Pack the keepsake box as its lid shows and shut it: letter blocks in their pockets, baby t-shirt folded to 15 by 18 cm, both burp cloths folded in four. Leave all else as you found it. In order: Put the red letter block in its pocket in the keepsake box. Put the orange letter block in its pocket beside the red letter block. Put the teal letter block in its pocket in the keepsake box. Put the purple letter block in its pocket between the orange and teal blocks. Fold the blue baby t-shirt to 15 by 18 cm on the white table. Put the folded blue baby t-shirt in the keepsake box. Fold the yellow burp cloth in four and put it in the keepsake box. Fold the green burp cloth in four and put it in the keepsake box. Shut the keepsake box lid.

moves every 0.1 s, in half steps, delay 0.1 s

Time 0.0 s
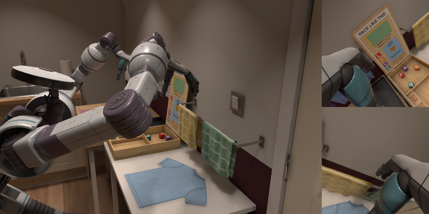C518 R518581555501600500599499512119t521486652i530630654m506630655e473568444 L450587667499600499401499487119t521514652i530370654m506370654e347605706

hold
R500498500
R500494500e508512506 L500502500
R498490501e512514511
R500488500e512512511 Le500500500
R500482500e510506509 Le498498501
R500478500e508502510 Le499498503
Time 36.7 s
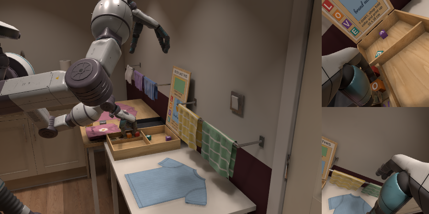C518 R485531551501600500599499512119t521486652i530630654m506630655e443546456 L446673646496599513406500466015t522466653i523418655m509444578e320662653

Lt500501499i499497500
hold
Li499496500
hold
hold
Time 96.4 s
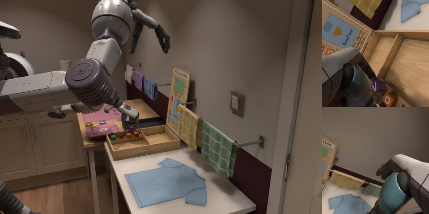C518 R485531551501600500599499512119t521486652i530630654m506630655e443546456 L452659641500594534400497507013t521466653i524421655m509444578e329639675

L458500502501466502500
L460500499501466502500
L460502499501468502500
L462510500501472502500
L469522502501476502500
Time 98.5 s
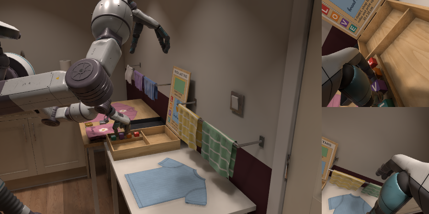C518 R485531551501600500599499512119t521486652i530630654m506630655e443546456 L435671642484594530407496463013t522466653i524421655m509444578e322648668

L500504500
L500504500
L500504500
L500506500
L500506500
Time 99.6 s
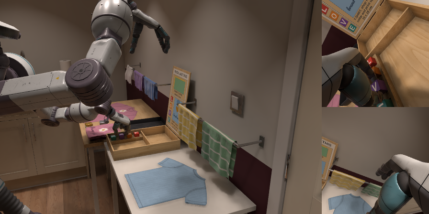C518 R485531551501600500599499512119t521486652i530630654m506630655e443546456 L435671642484594530407496463013t522466653i524421655m509444578e321649667

Lt501492498i501508498
Lt500498500i500502500
Lt500501500i500499500
hold
L500498500t500501500i500499500
L500498500502500499500i500499500
Lt500502500i500498500
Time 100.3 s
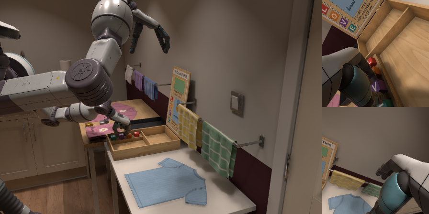C518 R485531551501600500599499512119t521486652i530630654m506630655e443546456 L435671642484594530407496463016t522468654i524420655m509444578e321649667

hold
hold
Lt501501500
hold
L500496500i500498500
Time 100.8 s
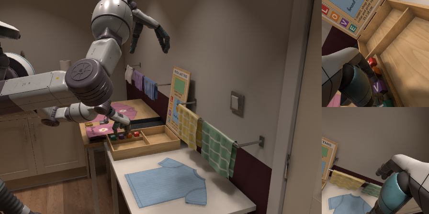C518 R485531551501600500599499512119t521486652i530630654m506630655e443546456 L435671642485594531407497463018t522470653i524419655m509444578e321649668

L499486498
L501476496i500499500
L502474495m500501502
L502478495t499498500i499500500m500501507
L501488497m500502509
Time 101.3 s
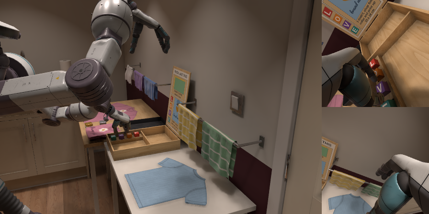C518 R485531551501600500599499512119t521486652i530630654m506630655e443546456 L435667641485594531407497463019t523470653i524417655m509445578e323648668

L500496500m500501509
Lt499499500m500500506
Lm500498504
R497508499500498500500t500502501i500498501m500497500 L502498499m500500503
R490526497500492500500t500506501i500494501m500494500e494506466 L504492494498504501500m499500503
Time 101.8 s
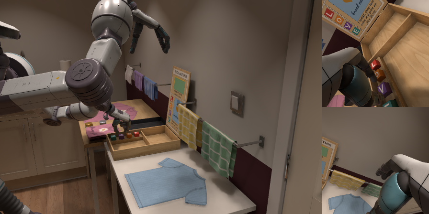C518 R485531551501600500599499512119t521486652i530630654m506630655e443546456 L435665641485594531407497463016t522468653i523417655m509446590e324648668

R483550493500482500500t500509501i500491501m500491500e488500441 L509484490497508499500
R476570485502476499500t500510501i500490500m500490500e479498414 L514476487497510497500
R471584483502472499500t500510500i500490500m500489500e476512407 L515472482497512497500
R468592481502468499500t500510500i500490500m500489500e480540418 L515474482495512498500
R468596486502468499500t500511500i500490500m500489500e485566431 L517476483494512496500
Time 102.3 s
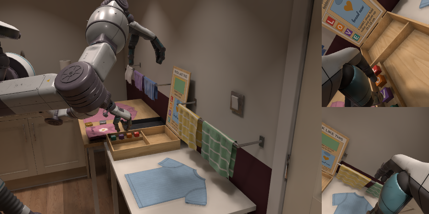C518 R481542549502600500597498525101t522497653i530618655m506619654e440547441 L438662639488595530405497469016t521468653i523417655m508446593e326647668

R468594488502468499500t500511500i500490500m500489500e484570442 L520474485494512496500
R469594490501468502500t500511500i500490500m500489500e483572445 L519480483495514498500
R469590490501468502500t500510500i500489500m500489500e484576459 L523482479495514498500
R468588494502468499500t500509500i500489500m500489500e484584465 L528484476495518498500
R471586502502466499500t500509500i500489500m500489500e483576470 L533486472493524498500
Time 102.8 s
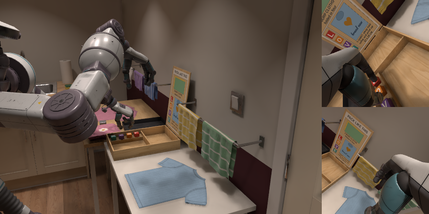C518 R472569546503600501584497555064t522515653i530600655m506600655e436565426 L444655633494596526402499482016t521468653i523417655m508446593e330646668

R471586508500464500500t500509500i500494500m500494500e483564474 L536492469494530500500
R472582510500464500500t500509500i500494500m500495500e482554479 L541494467494532500500
R470582512500464500500t500500499i500497500m500499500 L543498464492532503500
R472582512501464502500t500507498i500491498m500495499 L543500464492532503500
R472580512501464502500t500501500i500499500m500498500 L544500463492532501500
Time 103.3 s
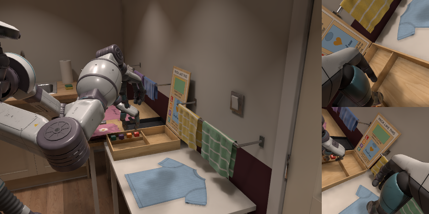C518 R464591548504600502562496578040t522527653i530588655m506589655e431582420 L454653624500598522400498508016t521468653i523417655m508446593e338645668

R472582512500464500500t500502500i500498500m500499500 L544502463492532501500
R470582512500464500500t501510499i500494499m500497499 L543500464492530501500
R472582512500464500500t500500501i500501500m500499500e484542491 L543500464492530501500
R472582512502464499500e485540493 L544502463492532501500
R472582510502464499500t499495501m500501501 L545500465494532500500
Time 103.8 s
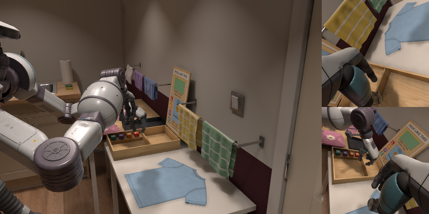C518 R457613551503600503533496594028t522534652i530581654m506585654e427595417 L465653614504599515407498536016t521468653i523417655m508446593e348644665

R472582510500464500500 L545500465494532500500
R472580512500464500500 L544498463492532501500
R470582512500464500500 L543500464492532501500
R470582512500466500500 L543500464492530501500
R474576511500466500500 L541500467494528500500
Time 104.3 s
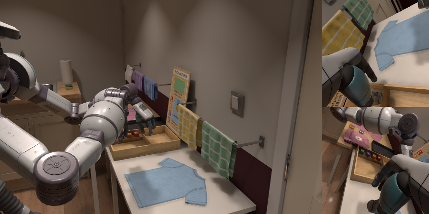C518 R449635554503600504500496600036t521530653i530586654m506586655e424606418 L477653604506600508421500562016t521468653i523417655m508446593e361643660

R478568510500470500500e494526515 L538500470494526500500
R482556508500476500500e498518511 L532500476496522501500
R485540505500482500500 L523500481496516501500
R489528504500488500500 L512502487498510501500
L507498495
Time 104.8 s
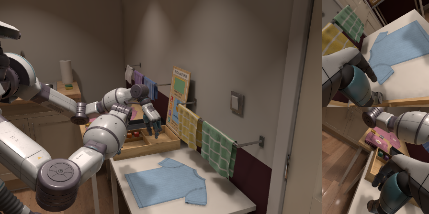C518 R444651556502600504476496597036t521530653i530586654m506586655e422613422 L486653597506600502436502577016t521468653i523417655m508446593e372641654

R496504501500498500500 L502498499499502498500
hold
R500500500
Li500498500
Lt500508502i500489502m500499506
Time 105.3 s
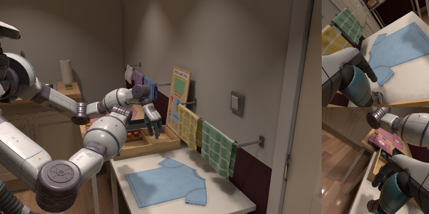C518 R443653557503600505472496596036t521530653i530586654m506586655e422614422 L487653596507600501439504579016t521468653i523417655m508446593e373641654

Lt499524502i500478502m499488535
Lt500537500i502467500m498455556
Lt500536497i505469498m498428550
Lt501524496i504481498m499437525
Li503489497
